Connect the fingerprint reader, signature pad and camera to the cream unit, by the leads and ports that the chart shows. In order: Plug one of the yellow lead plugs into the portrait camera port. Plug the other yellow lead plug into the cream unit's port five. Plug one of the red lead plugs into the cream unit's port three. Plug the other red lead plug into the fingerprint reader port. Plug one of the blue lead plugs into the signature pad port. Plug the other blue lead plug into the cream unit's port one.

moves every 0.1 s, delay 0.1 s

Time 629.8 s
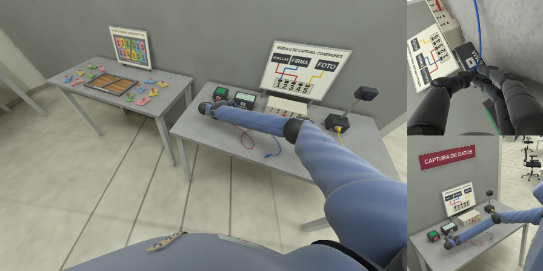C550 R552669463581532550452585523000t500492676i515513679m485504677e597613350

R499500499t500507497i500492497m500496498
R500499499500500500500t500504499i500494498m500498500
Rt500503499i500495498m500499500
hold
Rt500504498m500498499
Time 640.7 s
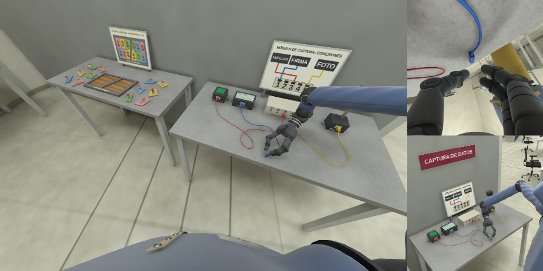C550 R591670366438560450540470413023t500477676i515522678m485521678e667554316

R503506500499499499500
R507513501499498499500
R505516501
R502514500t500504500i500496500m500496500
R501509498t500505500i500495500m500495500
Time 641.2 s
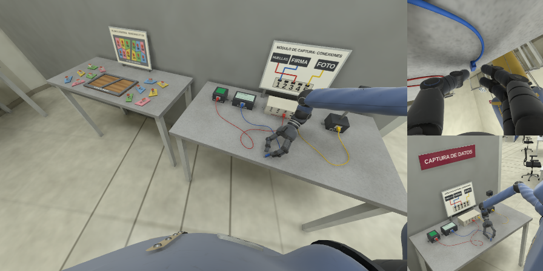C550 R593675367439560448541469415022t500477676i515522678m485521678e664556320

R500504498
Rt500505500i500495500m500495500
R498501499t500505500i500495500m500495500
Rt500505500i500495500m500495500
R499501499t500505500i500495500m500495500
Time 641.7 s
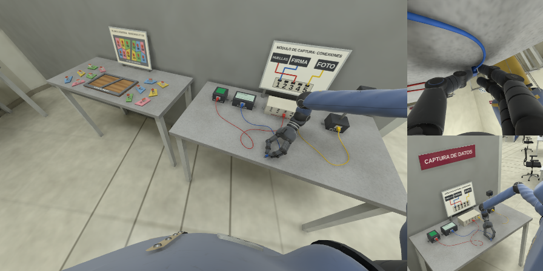C550 R594678367439560448541469415009t500484676i515515678m485514678e663557321

Rt500505500i500495500m500495500
Rt500505500i500494499m500495500
Rt500499500i500498499m500495500
R498499498m500495500
Rt500502499i500497499m500499500
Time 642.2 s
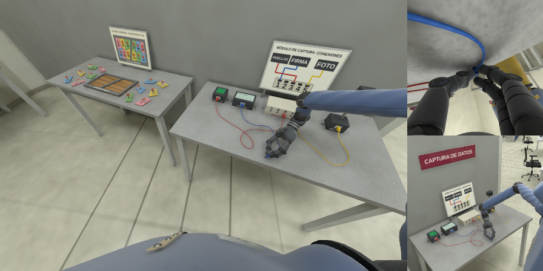C550 R594678367439560448541468415000t500488677i515514679m485507678e663557321

R499498499500500500500t500507498i500494498m500498499
R499497499t500511496i500492497m500496497
R499496499i500491497
R499491499t500507497i500493497m500498498
R498485499t500504499i500495498m500501500
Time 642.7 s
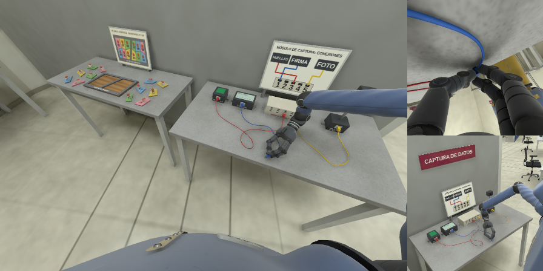C550 R594677367439560448541468415000t500491676i515513679m485504677e663557321

R498483499
R499485498
R499490499t500504498i500494498m500499500
hold
hold
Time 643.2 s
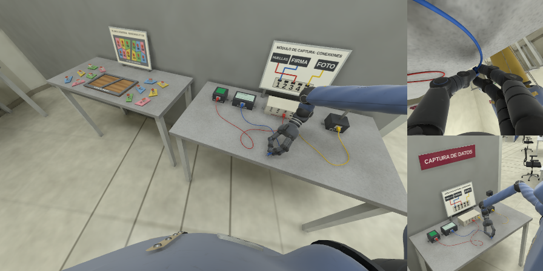C550 R594671367439561448541468414000t500491676i515514679m485505677e665554319

hold
R499498498
R499495499501503502500
R499491500502507503500
R500487503504512504500
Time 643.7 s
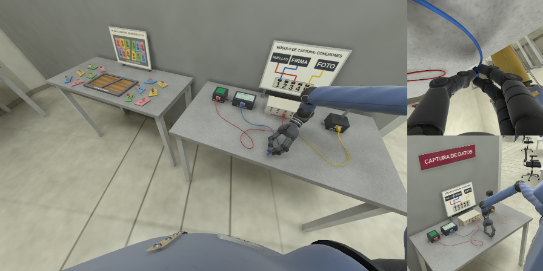C550 R594670367437560451539470413000t500491676i515514679m485505677e666554317

R501485507506515505500
R501486511507517506500t500505498i500493498m500498499
R499487514508518506500t500506497i500492497m500497498
R499490516508519505500t500507497
R500491516508519505500t500508496i500491496m500496498
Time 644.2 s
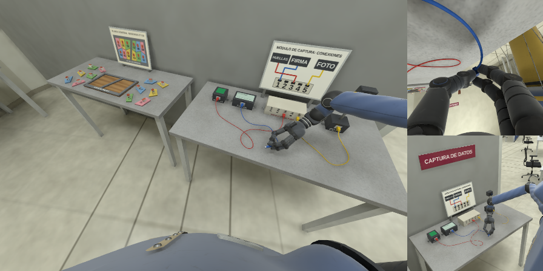C550 R593664374422558477516482403000t500491676i515513679m485504677e679560295

R500493516509519504500t500509496i500490496
R499494517510519503500
R499494517510519502500
R499495517510519502500
R499496517510520501500
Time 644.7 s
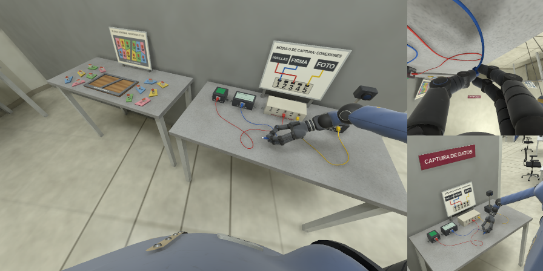C550 R593661385417554512485498401000t500491676i515513679m485504676e688565274

R499497517510520500500e507501473
R499497517510519499500
R498497517510519498500
R498498517510519497500
R498498517510519496500
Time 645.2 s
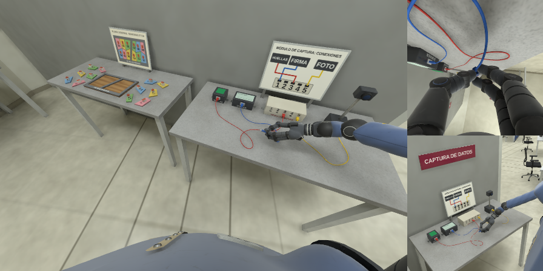C550 R593660395428551547454514413000t500491676i515513679m485504676e691566262

R498498517509519496500
R498499517508519495500
R497500517508518494500
R497500518508518493500
R497500517507518493500
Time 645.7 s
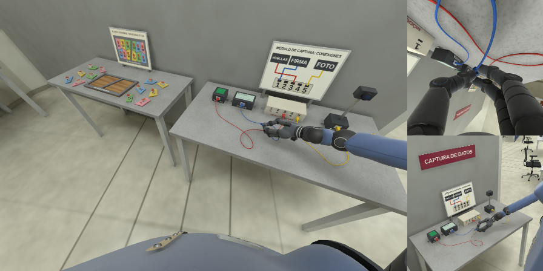C550 R593660405449548571433529432000t500491676i515513679m485504676e691570261

R497500518506519492500e493513521
R497501518506519492500
R497501518505519491500
R497501517504518491500
R496501518504518491500
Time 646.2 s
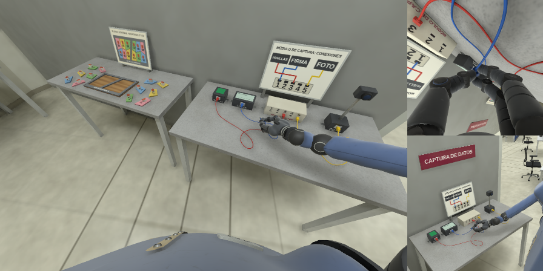C550 R594660415481544588420545460000t500491676i515513679m485504676e687577272

R497502518503519490500
R497502518502519490500e476525542
R497502518501519490500e473523545
R498502518501519490500e470521547
R498504518500519490500e466516551
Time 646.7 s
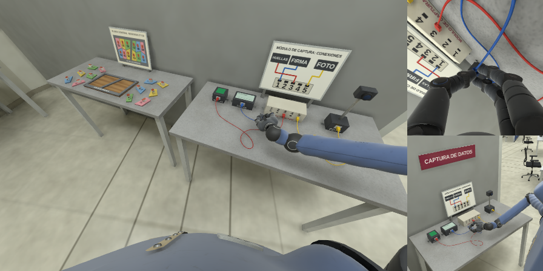C550 R594662426521541589421560491000t500491676i515513679m485504676e677588291

R498504518499519490500
R498504518498519490500
R499504518498519490500
R500503518497519490500
R500504518496519491500
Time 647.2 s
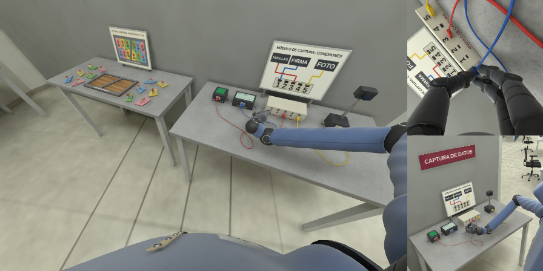C550 R596665435554537576433573513000t500491676i515513679m485504676e658590318

R500506515495518492500
R501507514495517492500
R501505511495515494500
R500504507496511496500
R500501502t500507497i500491497m500497499
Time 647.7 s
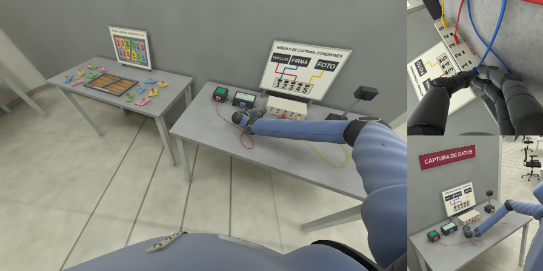C550 R598668442577534553447582523000t500491676i515513679m485504676e640598332

R499499499500502499500t500506497i500492497m500498499
Rt500503499i500495498m500500501
hold
hold
R507498499
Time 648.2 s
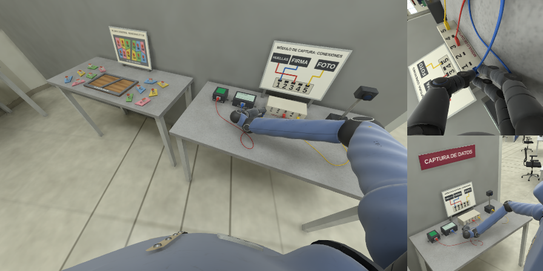C550 R598669443579534551449583524000t500490676i515513679m485505677e637600334

R516497499500501502500
R525497498501502503500
R528496498501503503500e513509484
R524496498501502502500e510507487
R514497499501501502500
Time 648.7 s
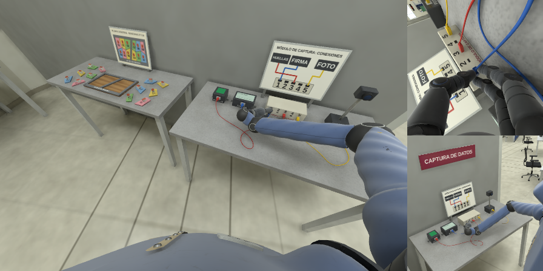C550 R609668442580537548447580527000t500490676i515513679m485504677e643601329

R506497499
hold
R499499499500500499500
hold
hold
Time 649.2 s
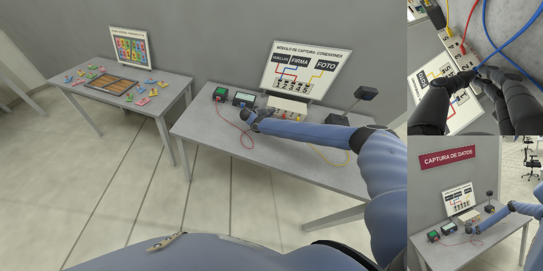C550 R612668442579537548446580527000t500490676i515513679m485504677e645602327

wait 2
R498499499
R497500500500499499500
R496501500500499498500
R497501500500499498500
R497501500500499498500
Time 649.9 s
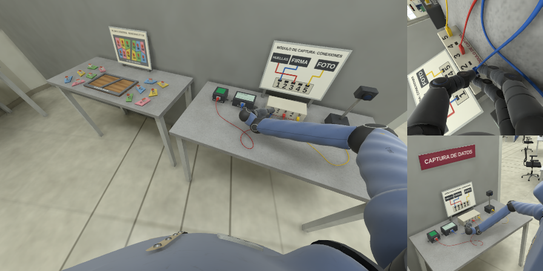C550 R611669443580536549447581527000t500490676i515513679m485504677e644601328

R497501500500499498500
R497501500500499498500
R498501500500499498500
R499500501
R499498502501499499500
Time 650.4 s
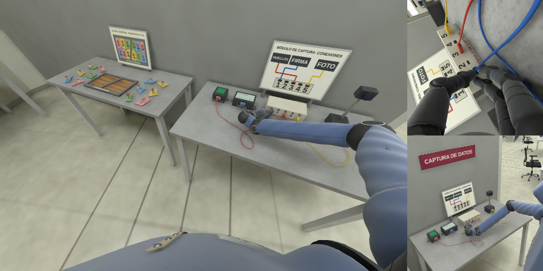C550 R611670443580533550450583526000t500490676i515513679m485504677e643600329

R499498502
R500498503
R501498504
R502498504
R503498505t500505498i500494498m500499499
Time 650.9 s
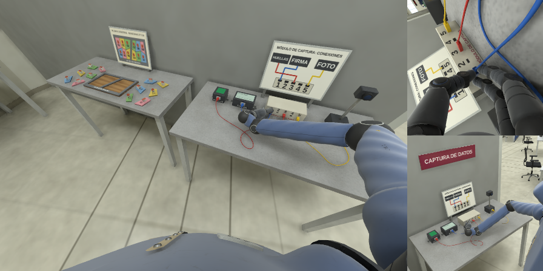C550 R612670445580532551450583526000t500490676i515513678m485504677e642600330

R504498506t500506498i500493498m500498499
R505498507
R506498507t500507497i500492498m500497499
R506499505t500508496i500491497m500496498
Rt500509496i500490497
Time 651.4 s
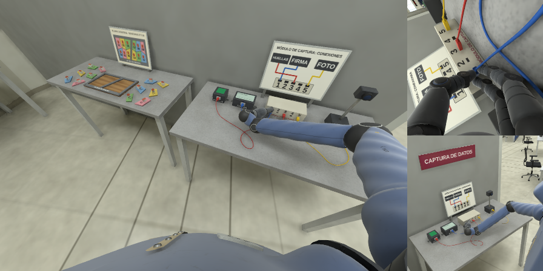C550 R613671447580533550450583526000t500491676i515513678m485504677e642602330

R503497504m500496498
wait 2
R501497500
R499497497
R498497497t500503498i500494498m500502500
R498497497t500493500i500502499m500511501
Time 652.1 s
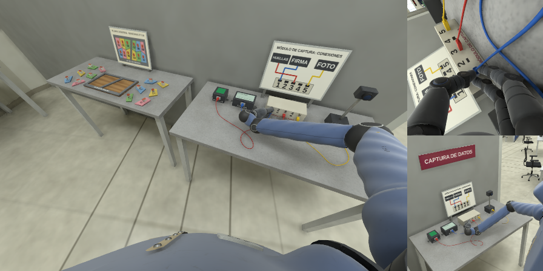C550 R613671447580532551450583526000t500491676i515514678m485503677e642601329

R498497497t500487500i500507499m500516501
R498496498t500486501i500508499m500516501
Rt500491501i500507500m500510501
R497497499i500503500
R493497498
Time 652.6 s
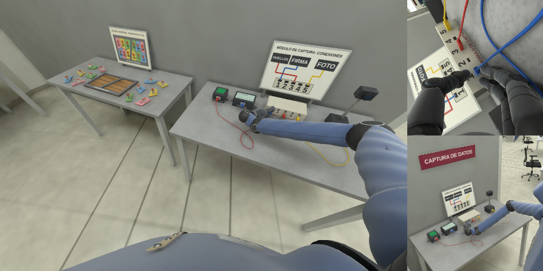C550 R612670446580532551450583526021t500478676i515521678m485520678e643600330

R488497498
R484497497
R484496496
R490497496
hold
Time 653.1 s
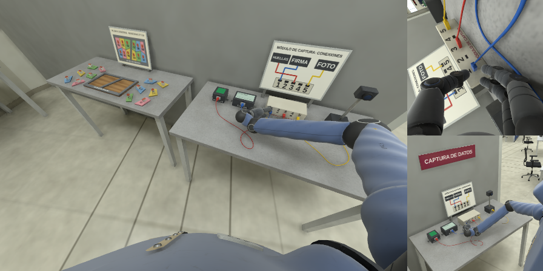C550 R607669445580532551450583526023t500477677i515522678m485521678e640599332

hold
R499498499
hold
hold
hold
R499498500
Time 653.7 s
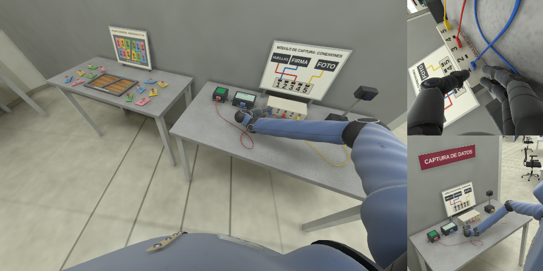C550 R606669445580532551450583526023t500477677i515522678m485521678e640599332

hold
hold
hold
R494490495t500492500i500508500m500509500
R491479491t500483500i500517500m500517500
R490465487t500476500i500524500m500524500e507482502
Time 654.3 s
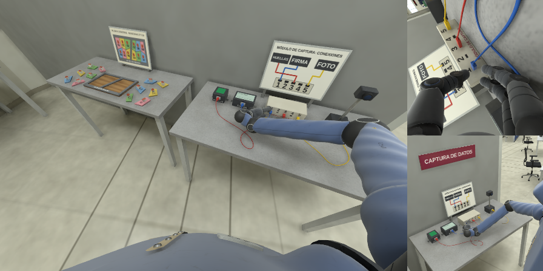C550 R605668444580532551450583526026t500475677i515523678m485523678e640599332

R492455485t500474500i500526500m500526500e510478500
R494451485t500479500i500522500m500522500e513478497
R497454487e512481496
R498465490
R498478493
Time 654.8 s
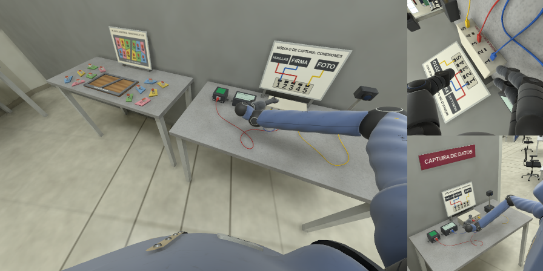C550 R602647438579532552450582526092t500442677i515556678m485556678e646586332

R498490497
R499495499
hold
hold
hold
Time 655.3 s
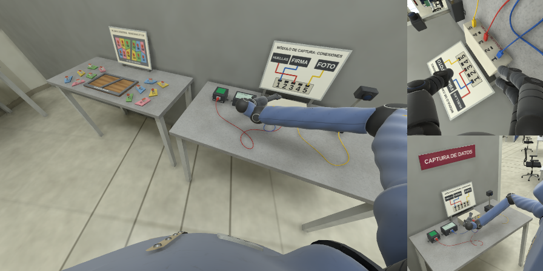C550 R602642436580532551450583526095t500441677i515558678m485558678e648583332

hold
hold
hold
hold
hold
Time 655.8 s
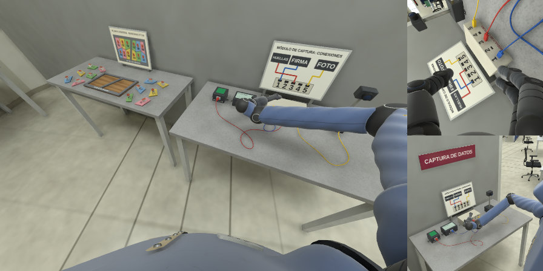C550 R602642436580532551450583526095t500441677i515558678m485558678e648583332

hold
hold
hold
hold
hold
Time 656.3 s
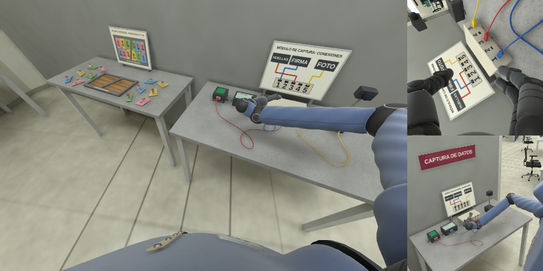C550 R602642436580532551450583526095t500441677i515558678m485558678e648583332

done
